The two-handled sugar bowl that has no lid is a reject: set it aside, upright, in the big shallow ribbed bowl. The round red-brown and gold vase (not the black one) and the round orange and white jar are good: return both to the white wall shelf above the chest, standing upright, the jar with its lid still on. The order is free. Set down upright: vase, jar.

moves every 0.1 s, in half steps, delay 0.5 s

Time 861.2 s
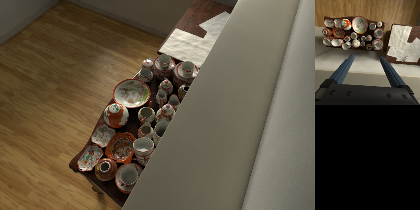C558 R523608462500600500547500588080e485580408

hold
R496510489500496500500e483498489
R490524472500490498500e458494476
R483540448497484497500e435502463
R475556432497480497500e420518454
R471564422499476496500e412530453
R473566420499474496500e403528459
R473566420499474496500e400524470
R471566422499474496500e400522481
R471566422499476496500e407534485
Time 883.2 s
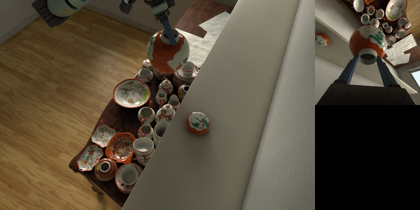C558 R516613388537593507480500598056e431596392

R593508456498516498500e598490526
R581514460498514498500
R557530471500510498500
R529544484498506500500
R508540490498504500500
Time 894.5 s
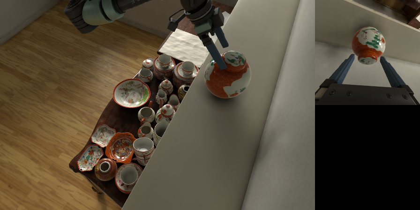C558 R553614367560579485524500597080e450599390

R409556497503522503500
R423570486502522502500
R436580479502522502500
R446586475501520504500e453546529
R449588472501520504500e459544529
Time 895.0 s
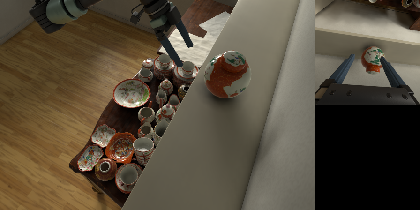C558 R522619371555579474543500590080e424603393

R451590472500520502500e462552533
R451590472500520502500e468550533
R449590470502520502500e473548535
R451588470502520502500e479546533
R451588472500520502500e481546535
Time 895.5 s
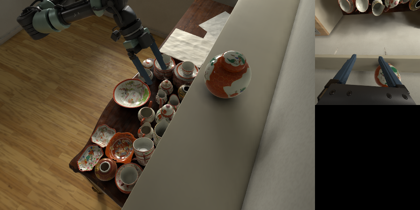C558 R504638367548581465559500581069e406616401

R451588472500520502500e483546536
R451588472502520502500e489542533
R451590470502520502500
R451590470500520502500
R451588472500520502500
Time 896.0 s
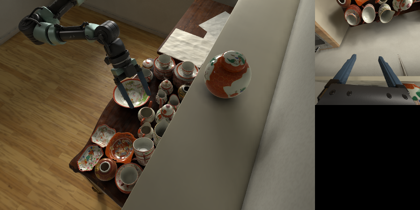C558 R489665358538582457575500566069e397630411

R451588472502520502500
R451588472502520502500e505530522
R451588472502520502500e508528519
R451588470502520502500e512530516
R451588470500520502500e517532513
